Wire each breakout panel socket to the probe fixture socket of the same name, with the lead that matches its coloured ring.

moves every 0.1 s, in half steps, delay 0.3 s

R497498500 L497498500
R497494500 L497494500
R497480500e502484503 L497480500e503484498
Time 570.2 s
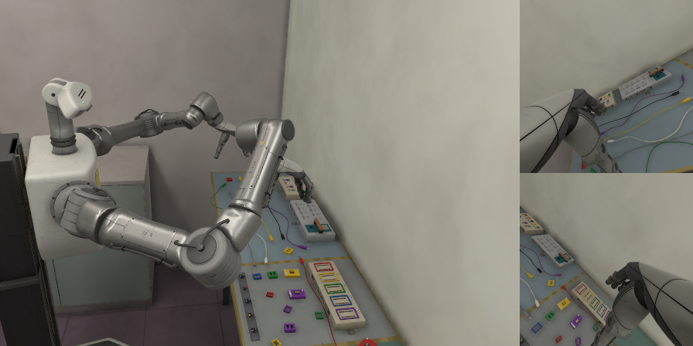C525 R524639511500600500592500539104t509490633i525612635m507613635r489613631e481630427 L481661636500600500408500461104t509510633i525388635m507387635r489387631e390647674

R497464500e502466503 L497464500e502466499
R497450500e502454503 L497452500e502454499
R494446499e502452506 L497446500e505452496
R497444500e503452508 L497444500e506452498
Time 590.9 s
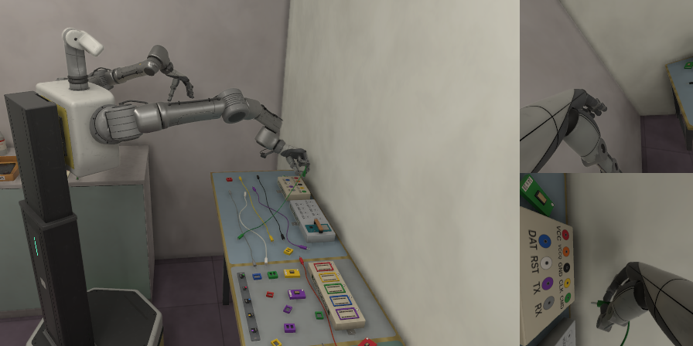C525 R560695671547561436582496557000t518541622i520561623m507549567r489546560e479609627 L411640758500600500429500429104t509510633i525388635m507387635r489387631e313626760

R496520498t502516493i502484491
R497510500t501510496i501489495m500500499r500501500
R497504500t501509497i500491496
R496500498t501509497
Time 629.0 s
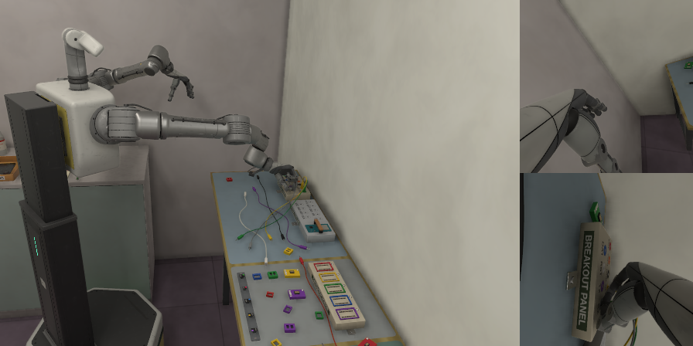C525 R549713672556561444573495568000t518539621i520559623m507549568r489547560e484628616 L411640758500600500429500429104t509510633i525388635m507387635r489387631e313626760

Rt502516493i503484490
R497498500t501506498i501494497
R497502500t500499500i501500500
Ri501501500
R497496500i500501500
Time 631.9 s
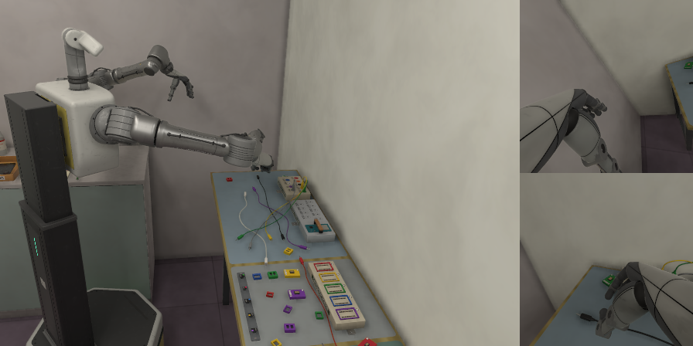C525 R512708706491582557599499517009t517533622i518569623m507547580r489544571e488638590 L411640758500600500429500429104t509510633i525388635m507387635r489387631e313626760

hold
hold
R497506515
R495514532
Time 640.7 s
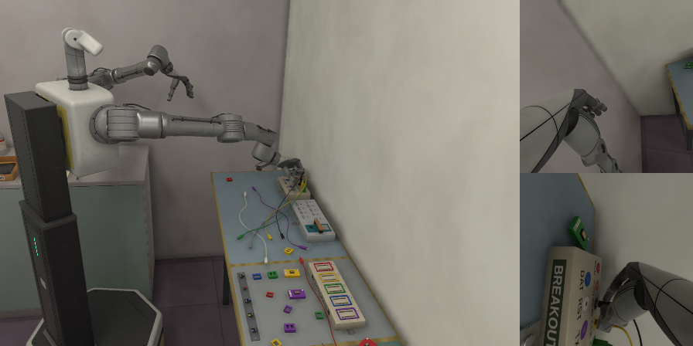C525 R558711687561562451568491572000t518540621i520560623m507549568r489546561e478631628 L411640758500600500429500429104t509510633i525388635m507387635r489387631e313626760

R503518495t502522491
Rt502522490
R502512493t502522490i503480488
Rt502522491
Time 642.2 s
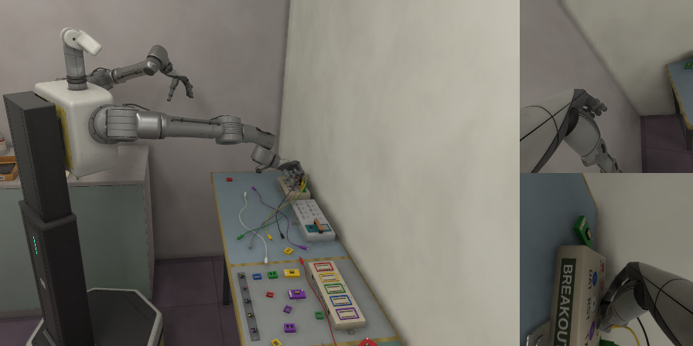C525 R558713687561562451568490573000t518540621i520559623m507549568r489546561e477634629 L410640759500600500429500429104t509510633i525388635m507387635r489387631e313626760

Rt503522490i504480488
Rt503522490
Rt503522490
Rt502517492i503485491
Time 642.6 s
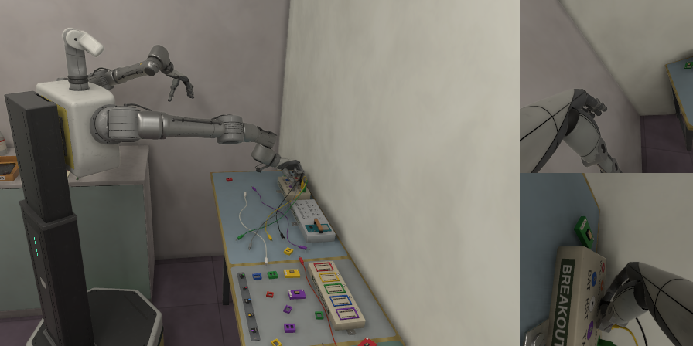C525 R558713687560562450568493573000t518540622i520560623m507549568r489546561e477632628 L411640758500600500429500429104t509510633i525388635m507387635r489387631e313626760

R496498498t501506498i501494498
R496500498t500499500i499500500
Ri499500500
R494494499t500500499i500501499
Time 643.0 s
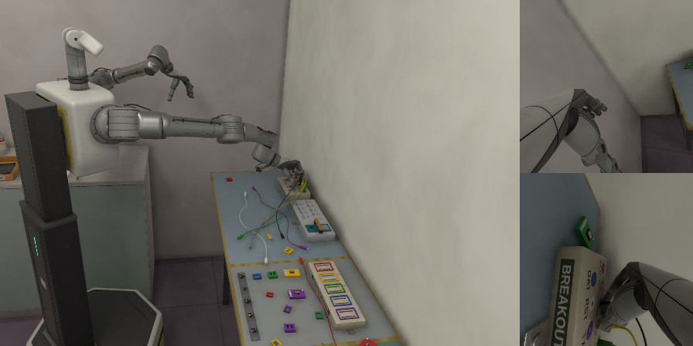C525 R558713687560562449568494573000t518540622i520560623m507549568r489546561e477632629 L411640758500600500429500429104t509510633i525388635m507387635r489387631e313626760

R483470511t500500499
R467440523503500500500t500498500i500502499
R457418529515504509500t499497500i499503500m500500501r500499501
R454412529528508519500i499504501m500499506r500498505
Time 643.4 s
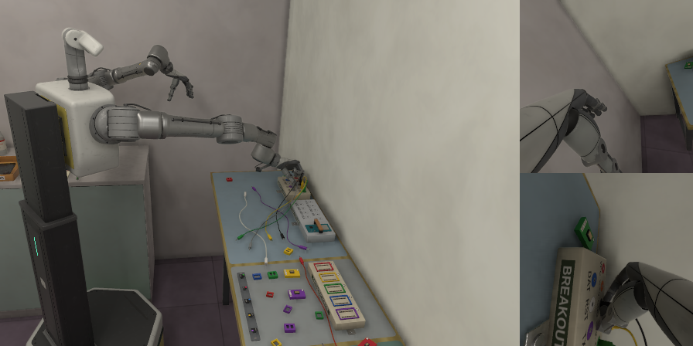C525 R558713687560562450568494573002t518538622i519562624m507549568r489546561e477632629 L411640759500600500429500429104t509510633i525388635m507387635r489387631e313626760

R455420510537512527500m500498508r500497507
R453434489543512532500t500498500i500503500m500498508r500498507
R451458470545512534500t500498501i500503500m499500505r500500505
R446480458545512534500t500498501r500500503
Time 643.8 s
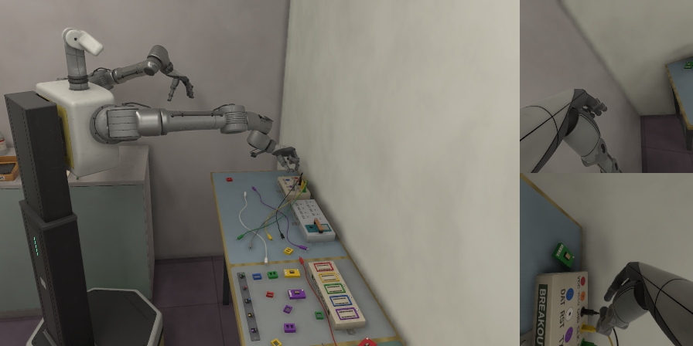C525 R549698694555571455570490570005t517535622i519565623m507549570r489545562e481620625 L411640759500600500429500429104t509510633i525388635m507387635r489387631e313626760

R443496454545512534500m500500502r500500502
R446504454547514534500t500499500m500500502
R446510454547514534500
R447514453546512535500
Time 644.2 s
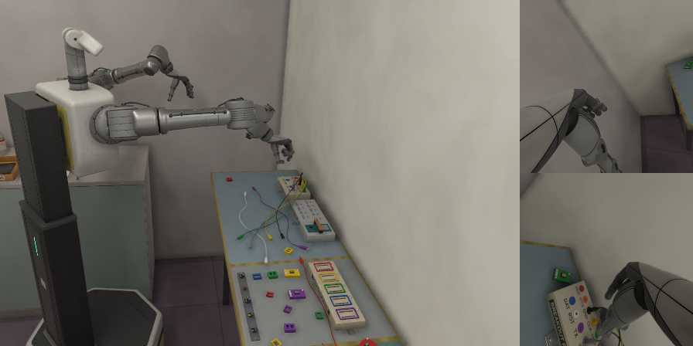C525 R538689690533592479579486560008t517534622i518569624m506547578r489544570e488610605 L411640758500600500429500429104t509510633i525388635m507387635r489387631e313626760

R447518453546512535500e503518411
R446526454547512534500
R446542458546512532500
R449554464543512532500
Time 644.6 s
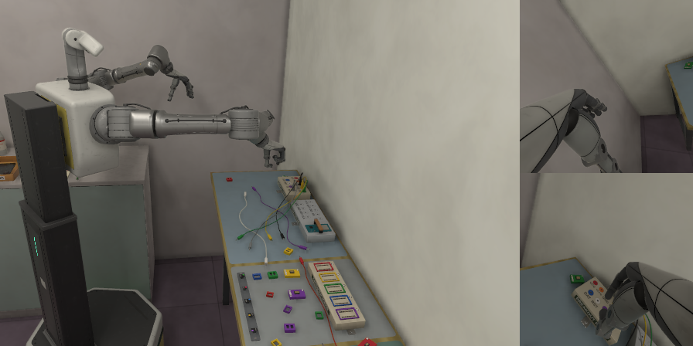C525 R523692681506599514588488546009t517533622i518569624m507547580r489543571e491612578 L411640758500600500429500429104t509510633i525388635m507387635r489387631e313626760

R457566475538510529500
R470574488531508524500
R483570498521506514500
R491558505511502507500
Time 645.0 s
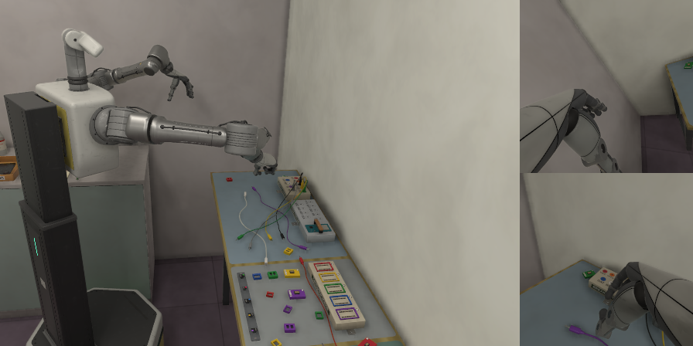C525 R513699675489590543593494536009t517533622i518569624m507547580r489543571e490619565 L411640758500600500429500429104t509510633i525388635m507387635r489387631e313626760

R495532504505500503500
R497510500
R499498498
hold
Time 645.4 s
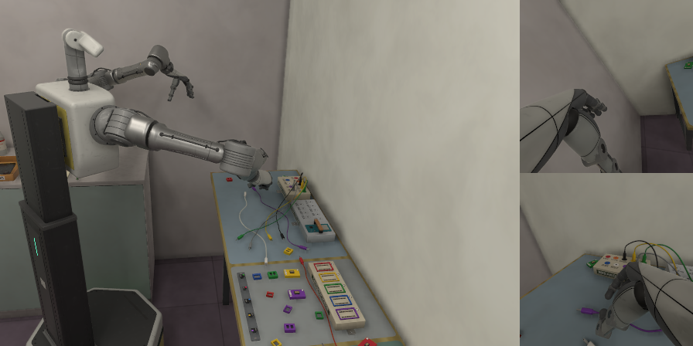C525 R508715675480579558595500532009t517533622i518569624m507547580r489543571e488634561 L411640758500600500429500429104t509510633i525388635m507387635r489387631e313626760

hold
hold
R498498501
R500498503
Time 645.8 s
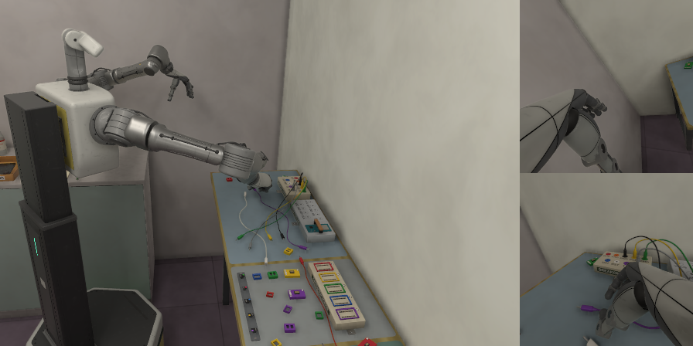C525 R508715675480579558595500532009t517533622i518569624m507547580r489543571e488634561 L411640758500600500429500429104t509510633i525388635m507387635r489387631e313626760

R498498501
hold
hold
hold
R492506516500496500500
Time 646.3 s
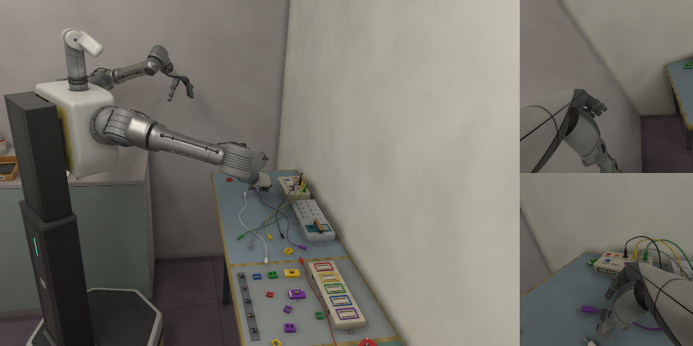C525 R509715676480579558595500532009t517533622i518569624m507547580r489543571e488634561 L411640758500600500429500429104t509510633i525388635m507387635r489387631e313626760

R488512533499492498500
R485518540499488498500
R487522536502488499500
R491520525502492499500
R493518513
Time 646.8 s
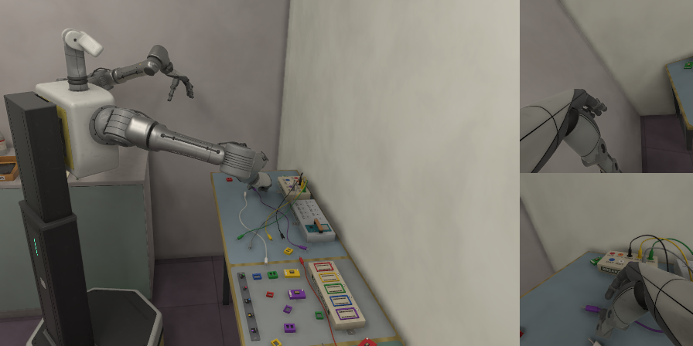C525 R507717679478579557594500535009t517533622i518569624m507547580r489543571e488636565 L411640758500600500429500429104t509510633i525388635m507387635r489387631e313626760

R494512505
R496510501500500500500
hold
hold
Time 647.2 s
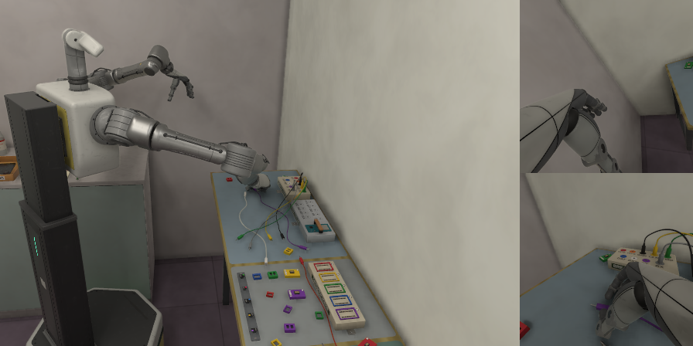C525 R506722685475579556591500541009t517533622i518569624m507547580r489543571e488639572 L411640758500600500429500429104t509510633i525388635m507387635r489387631e313626760

hold
Rt500503500i500497500
Rt501504500i500495500
hold
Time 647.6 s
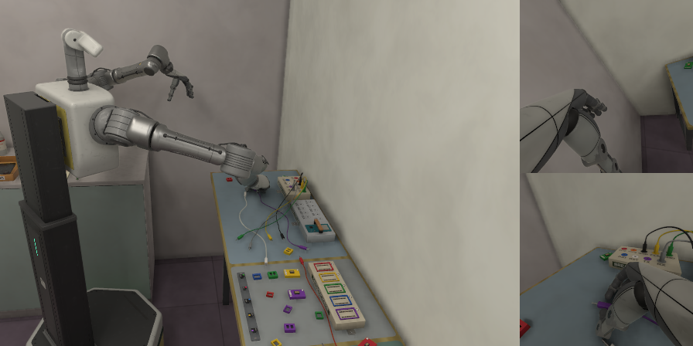C525 R505723685475579556591500541009t517533622i518569624m507547580r489543571e488639572 L411640758500600500429500429104t509510633i525388635m507387635r489387631e313626760

Rt500504500i500495500
Rt500504500i500495500
hold
Rt501504500i501495500
Rt500500501i500499500
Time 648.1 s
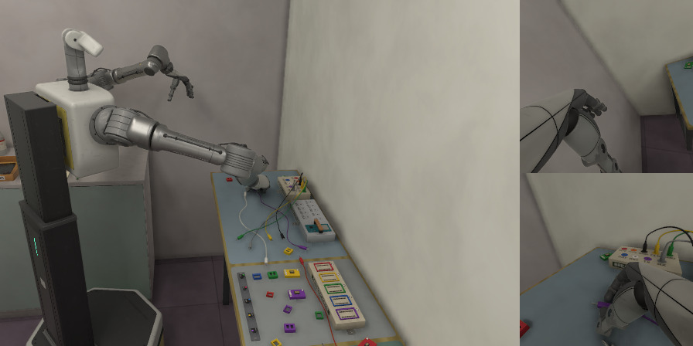C525 R506723686475579556591500541004t517536622i519565624m507547580r489543571e488639572 L411640758500600500429500429104t509510633i525388635m507387635r489387631e313626760

Rt501508497i502491495m500500499r500500499
Rt501516493i503483490m500500496r500500497
Rt502522490i504479487
Rt502522491m500500497r500500497
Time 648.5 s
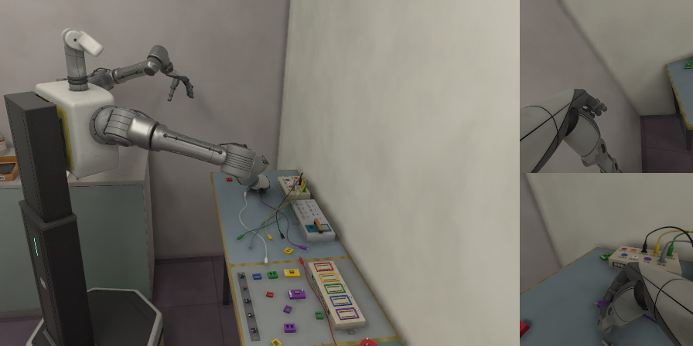C525 R506723686475579556591499541000t518539622i519562624m507547580r489543571e488639572 L411640758500600500429500429104t509510633i525388635m507387635r489387631e313626760

R499496498t502522491m500500497r500500497
R499490498t502522490m500500497r500500497
R499480498t502520491i503482489m500500497r500501497
R496470498t501515494i502487493m500500497r500501497
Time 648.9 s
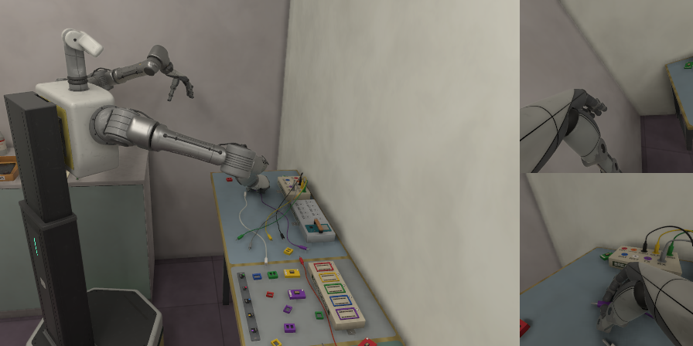C525 R505723685475579556591500541000t518540621i520560623m507547576r489543567e488639572 L411640758500600500429500429104t509510633i525388635m507387635r489387631e313626760

R496466498t501509497i501492496m500500497r500501497
R497466500t501509497m500500497r500501497
R499476498t501510496m500501497e505476509
R499488498t501510496r500501498e503484510
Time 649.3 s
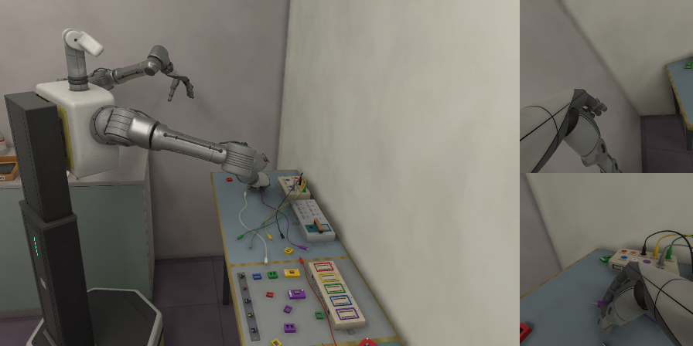C525 R505719685475579556591500541000t518540622i520560623m507547572r489544564e489637571 L411640758500600500429500429104t509510633i525388635m507387635r489387631e313626760

R497494500
hold
hold
hold
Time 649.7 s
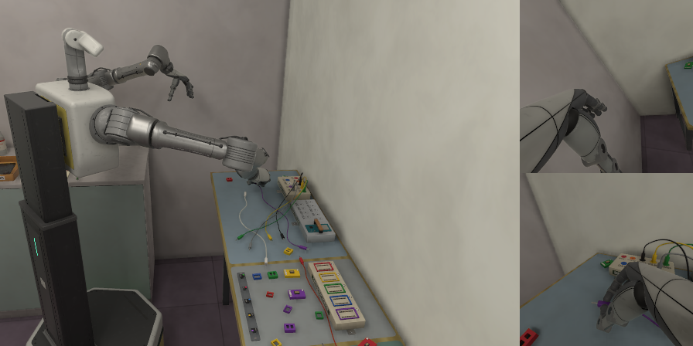C525 R506714685475579556591500541000t518540622i519561623m507548568r489546560e489632571 L411640758500600500429500429104t509510633i525388635m507387635r489387631e313626760

hold
R496500498
hold
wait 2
R504470499489498493500
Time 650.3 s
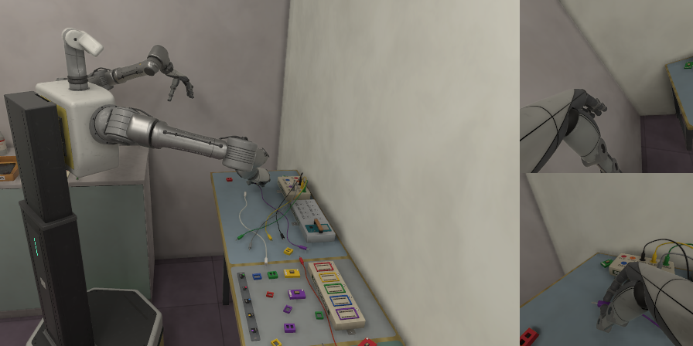C525 R505715685475579556591500541000t518540622i519561623m507548568r489546560e489633571 L411640758500600500429500429104t509510633i525388635m507387635r489387631e313626760

R516442500478496485500
R522432503469494476500t502511496i502490495r500501500
R527436502463494473500t502513495i502488494
R530442502459492471500t502516493i502486492
R534448501455492469500t502518492i503484491
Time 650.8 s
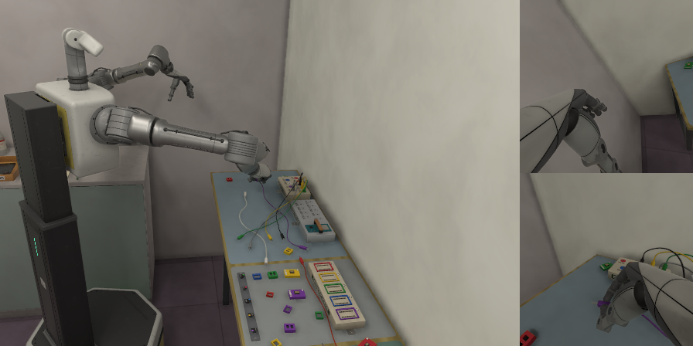C525 R507709685479584550591498542000t518540622i519561623m507548568r489546560e490626573 L411640758500600500429500429104t509510633i525388635m507387635r489387631e313626760

R537456501454494468500t503520491i504482490
R537464501454492468500t503522490i504480488
R540470502455492469500t503522490
R541476500455492469500t503522490
